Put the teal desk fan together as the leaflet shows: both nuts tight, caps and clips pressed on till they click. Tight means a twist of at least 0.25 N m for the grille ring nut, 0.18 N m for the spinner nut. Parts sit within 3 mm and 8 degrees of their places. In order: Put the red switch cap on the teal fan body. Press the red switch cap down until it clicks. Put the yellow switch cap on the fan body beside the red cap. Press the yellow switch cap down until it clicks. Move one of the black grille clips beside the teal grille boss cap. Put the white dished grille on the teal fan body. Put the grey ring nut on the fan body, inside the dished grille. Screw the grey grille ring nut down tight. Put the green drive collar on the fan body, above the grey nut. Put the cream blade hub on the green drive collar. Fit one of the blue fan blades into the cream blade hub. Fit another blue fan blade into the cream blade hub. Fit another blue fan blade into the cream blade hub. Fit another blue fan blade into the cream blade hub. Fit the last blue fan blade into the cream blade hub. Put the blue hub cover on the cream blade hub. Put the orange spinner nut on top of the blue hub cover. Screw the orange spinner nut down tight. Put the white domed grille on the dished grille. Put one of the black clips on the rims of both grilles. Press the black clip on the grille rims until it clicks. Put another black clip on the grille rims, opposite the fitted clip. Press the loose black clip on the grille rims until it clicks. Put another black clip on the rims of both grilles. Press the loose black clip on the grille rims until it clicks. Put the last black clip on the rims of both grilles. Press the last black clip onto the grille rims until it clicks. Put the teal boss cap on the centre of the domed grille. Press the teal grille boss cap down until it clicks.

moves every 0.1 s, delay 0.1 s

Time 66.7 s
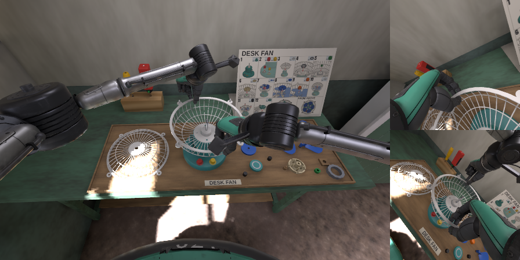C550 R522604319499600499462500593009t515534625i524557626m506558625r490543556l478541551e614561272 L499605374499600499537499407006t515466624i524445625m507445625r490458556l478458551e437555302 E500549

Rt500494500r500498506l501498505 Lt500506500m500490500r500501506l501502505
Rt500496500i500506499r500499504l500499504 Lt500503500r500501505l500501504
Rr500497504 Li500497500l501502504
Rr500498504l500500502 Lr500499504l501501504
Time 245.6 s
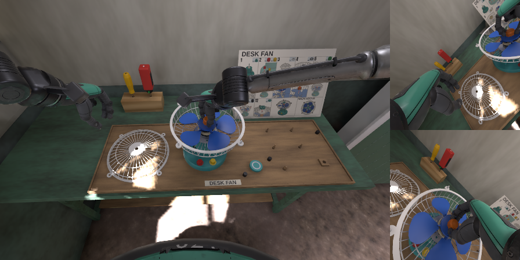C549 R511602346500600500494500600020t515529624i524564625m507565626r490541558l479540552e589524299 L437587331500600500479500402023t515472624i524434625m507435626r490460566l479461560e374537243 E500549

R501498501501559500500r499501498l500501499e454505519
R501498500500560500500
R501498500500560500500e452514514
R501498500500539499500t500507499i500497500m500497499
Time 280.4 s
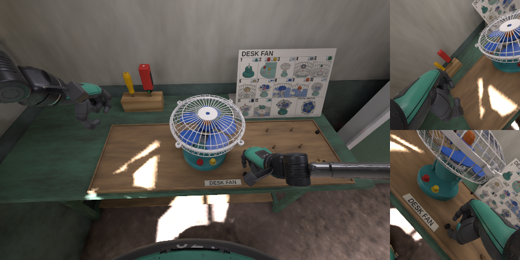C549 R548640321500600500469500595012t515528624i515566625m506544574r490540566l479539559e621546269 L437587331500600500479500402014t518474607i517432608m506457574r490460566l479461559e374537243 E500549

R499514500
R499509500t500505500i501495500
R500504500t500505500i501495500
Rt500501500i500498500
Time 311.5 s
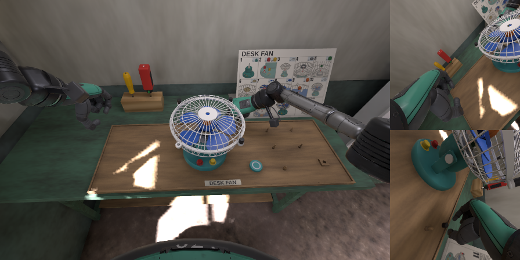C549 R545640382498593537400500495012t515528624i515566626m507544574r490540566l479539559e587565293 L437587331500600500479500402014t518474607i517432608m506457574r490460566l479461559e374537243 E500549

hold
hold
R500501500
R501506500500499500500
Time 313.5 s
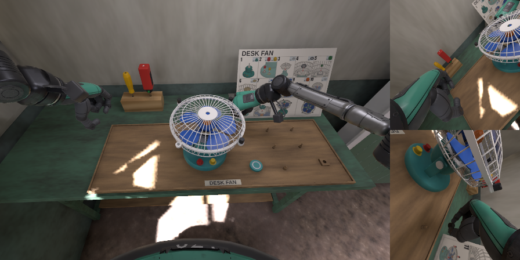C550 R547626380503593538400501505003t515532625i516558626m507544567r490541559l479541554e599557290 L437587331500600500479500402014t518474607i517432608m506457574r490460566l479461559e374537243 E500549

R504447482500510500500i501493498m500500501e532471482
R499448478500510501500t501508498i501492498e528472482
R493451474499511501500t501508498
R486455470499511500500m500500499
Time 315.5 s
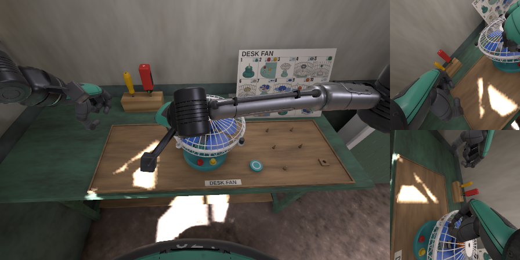C550 R490595325525593528425500566003t515533625i516558627m507544567r490541559l479540554e581544303 L437587331500600500479500402014t518474607i517432608m506457574r490460566l479461559e375537243 E500549

Rm500500501
R500500500500500500500l500500501
Rt501507498
hold
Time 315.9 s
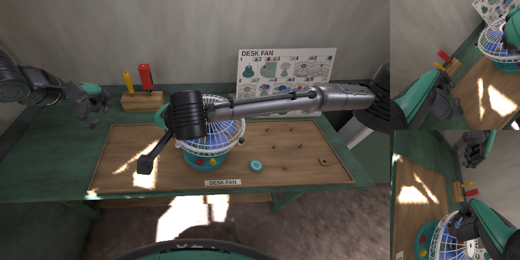C550 R489595325525593528425500567003t515532625i516558627m507544568r490541560l478540555e580544303 L437587331499600500479500402014t518474607i517432608m506457574r490460566l479461559e374537243 E500549

R500501498500500501500
R499502496501500502500
R499503495501500503500
R499503495500499503500
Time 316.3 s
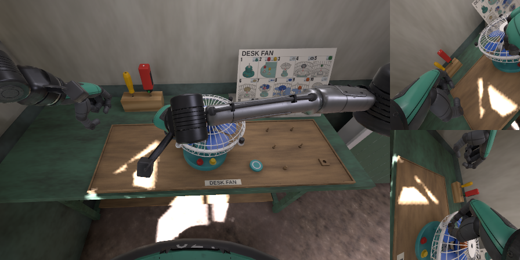C550 R489596324523593528425498567003t515533625i516558627m507544568r490541560l478540555e581545302 L437587331500600500479500402014t518474607i517432608m506457574r490460566l479461559e374537243 E500549

R499504496
R499505498500500501500
R500506499
R500506499
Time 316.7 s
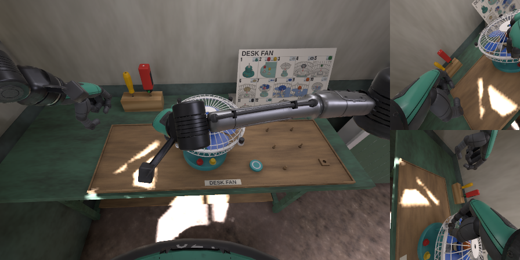C550 R488597323521594529425496566003t514533625i516558627m507544568r490541560l478540555e582546302 L437587331500600500479500402014t518474607i517432608m506457574r490460566l479461559e374537243 E500549

R500499500
hold
hold
hold
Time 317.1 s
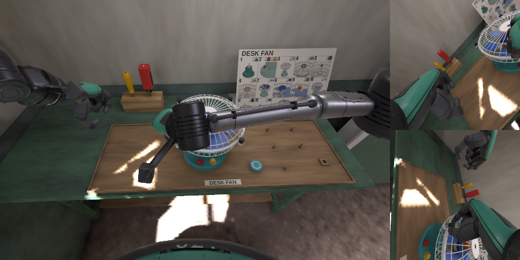C550 R488597322521594528425497566003t515533625i516558627m507544568r490541560l478540555e582546302 L437587331500600500479500402014t518474607i517432608m506457574r490460566l479461559e374537243 E500549

hold
hold
R501500500
R501503500
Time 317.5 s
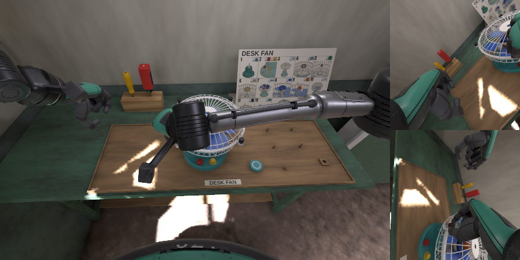C550 R489597323521594528425496566003t515533625i516558627m507544568r490541560l478540555e582546302 L437587331500600500479500402014t518474607i517432608m506457574r490460566l479461559e374537243 E500549

R501505499
R501505499
R500502500
hold
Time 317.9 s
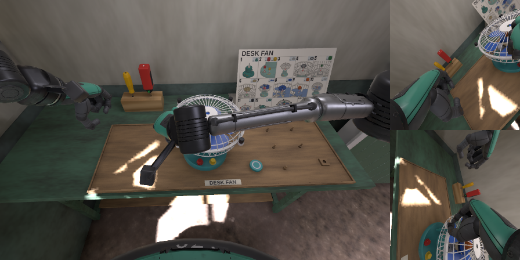C549 R489599322521594528425496566003t516533625i516558627m507544568r490541560l478540555e582547302 L437587331500600500479500402014t518474607i517432608m506457574r490460566l479461559e374537243 E500549

Rt499506498i501492497
Rt499506499i501493498
Rt500503499i501497499
Rt500501500i500501500
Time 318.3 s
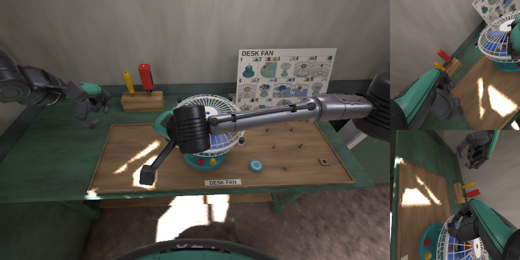C550 R489599322521594528425496566004t516532625i516557626m507544568r490541560l478540555e582547302 L437587331500600500479500402014t518474607i517432608m506457574r490460566l479461559e374537243 E500549

Rt500499500i499502500
Rt500499500i499502500
Rt500498500i499502500
Rt500497500i499504500
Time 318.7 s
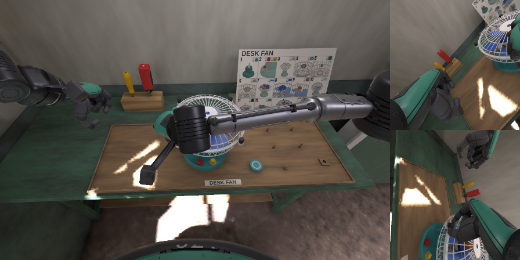C550 R489599322521594528425496566007t516530625i515559626m507544568r490541560l478540555e582547302 L437587331500600500479500402014t518474607i517432608m506457574r490460566l479461559e374537243 E500549

Rt500495499i499507499m500500502r500500502l500500502
Rt500498499i500505499m500499504r500498503l500499503
Rt500501499i500502499m500500505r500498503l501498503
Rt499503500m500499503r500499503l501499503
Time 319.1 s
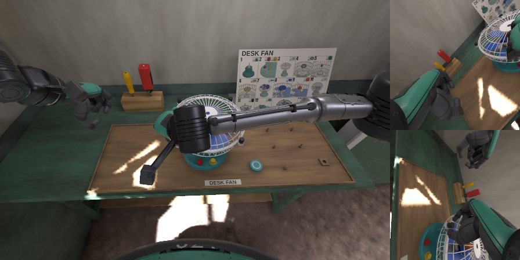C550 R489599322521594528425496566012t516527624i515565625m507543571r490540563l478539557e582547302 L437587331500600500479500402014t518474607i517432608m506457574r490460566l479461559e374537243 E500549

R501498500497500502500m500500502
R503494501492500506500m500500502r500500502
R504491502488500509500r500500502
R504492502487499510500
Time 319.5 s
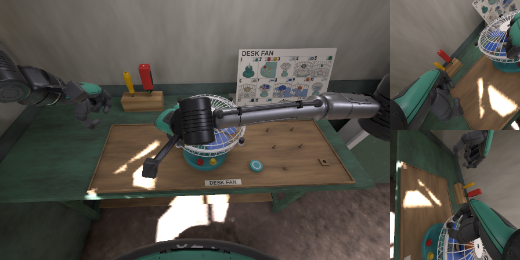C550 R489597322514597519425498567009t515530624i515565625m507543574r490540565l479539559e586547300 L437587331500600500479500402014t518474607i517432608m506457574r490460566l479461559e375537243 E500549

R503495502486499510500t500505500i500496500
R502498502486500511500
R501499501489500508500t500505500i500496500
Rt500504500i500495500
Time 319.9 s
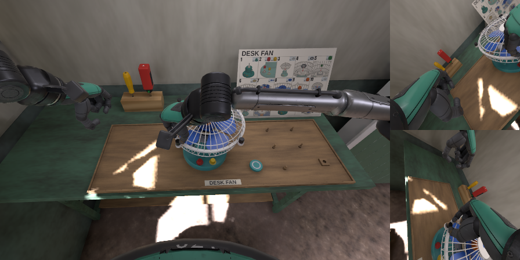C550 R490596323501600501425500566003t515534624i515561625m507543574r490540566l479539559e592549297 L437587331500600500479500402014t518474607i517432608m506457574r490460566l479461559e374537243 E500549

R500500500t500504500
R500501500500500501500t500504500i501495500
R500503500t500504500i501495500
R500504500500500500500t500504500i501495500
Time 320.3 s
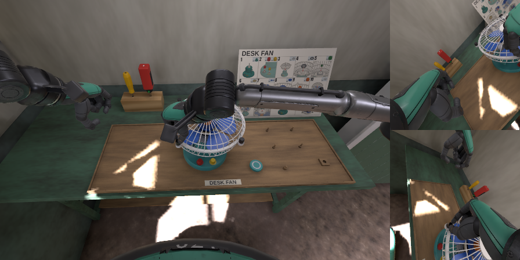C550 R490596323499600500425499566000t515539624i516555626m507543574r490540566l479539559e593549296 L437587331500600500479500402014t518474607i517432608m506457574r490460566l479461559e374537243 E500549

R500506500t500505500i500495500
R500507499t501506498i501494498m500500499r500501499
R501509499t501513495i502487495m500500497r500500497l500500498
R501510500t502519492i503481492
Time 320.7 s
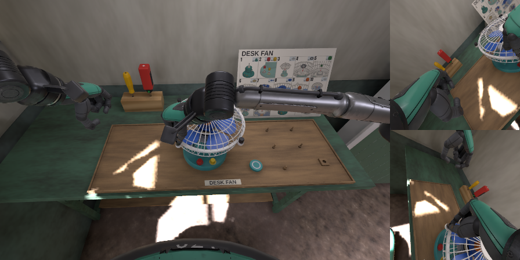C549 R489597323499600501425499566000t515541624i517552625m507543573r490540565l479539559e593550297 L437587331500600500479500402014t518474607i517432608m506457574r490460566l479461559e374537244 E500549

R501510500t502518493m500500497r500500497l501500497
Rm500500497r500500497
Rm500500497r500500497l501501497
hold
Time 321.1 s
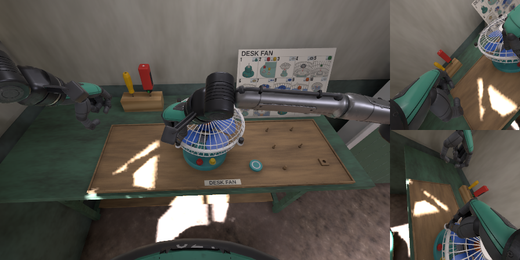C549 R489597323499600501425498566000t516541624i520551626m507543569r491540561l479539556e592550296 L437587331499600500479500402014t518474607i517432608m506457574r490460566l479461559e374537243 E500549

Rm500500497r500500497l500500498
R500503498t502528487i501474486m500500497l500500498e500497501
R500493498t504536481i503466479m500500497
R506485498499501500500t503529485i502471483m500500499
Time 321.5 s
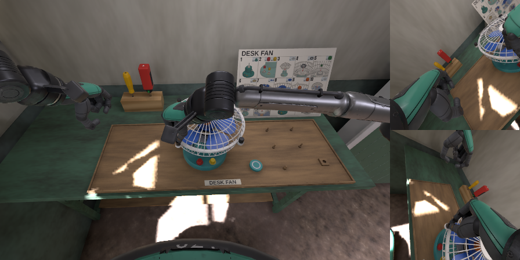C550 R490596323500600500425500566000t513544624i518551625m507544566r491540559l479540553e593548296 L437587331500600500479500402014t518474607i517432608m506457574r490460566l479461559e374537243 E500549

R515480499500503500500t503502497i500496496m500500504r499500503l500500502
R530482498500505500500t504475502i497525501m500500506r500500504l500499505
R543484498500506500500t504468502i497529501m500500506r500501507
R553486499500508500500t501470502i497529501m499500505r500501504l500500504
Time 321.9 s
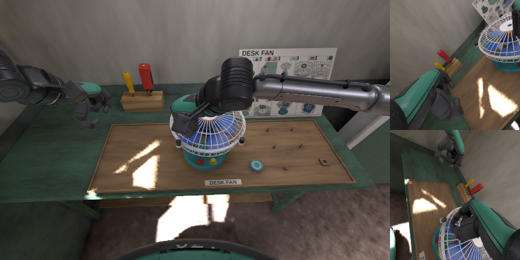C550 R500589322499600500429499571014t515527625i516568626m507543571r491540563l479539557e602545291 L437587331500600500479500402014t518474607i517432608m506457574r490460566l479461559e375537243 E500549

R557490499500508499500m499500502r499501503l500500502e544486460
R559495499499508499500t500494499i500506499m500500502l500500502
R559500499499508500500r500500501
R558507500499509500500
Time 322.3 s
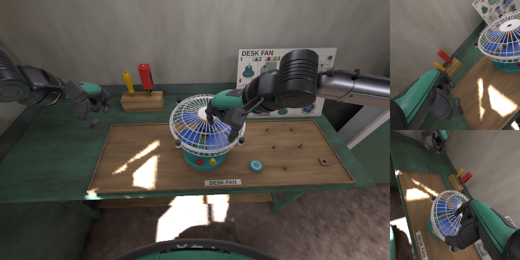C550 R524586322499600500438499578037t515511624i515583625m506543574r490540566l478539560e619541273 L437587331500600500479500402014t518474607i517432608m506457574r490460566l479461559e374537243 E500549

R557514501500509499500
R552523502500508499500
R547533503500508500500
R539542504499508500500
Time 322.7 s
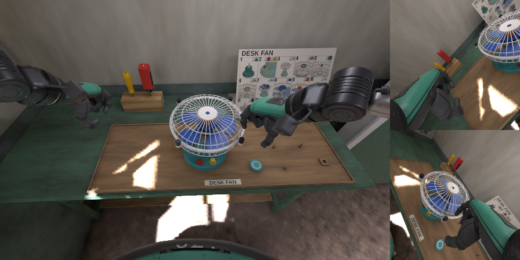C550 R545595323499600500448499585037t515511624i515583625m506543574r490540566l479539560e628539254 L437587331500600500479500402014t518474607i517432608m506457574r490460566l479461559e374537243 E500549

R531549506500508500500
R521553507500509500500
R515556507500509500500
R510556507500508500500
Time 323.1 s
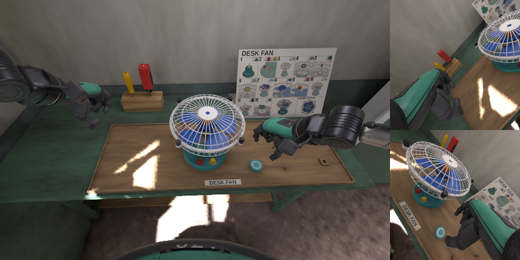C550 R556616326499600500459500591037t515511624i515583625m506543574r490540566l479539560e628543251 L437587331500600500479500402014t518474607i517432608m506457574r490460566l479461559e374537243 E500549

R507556508500508500500e493517517
R505548507501507500500
R504537506501506500500
R502523503
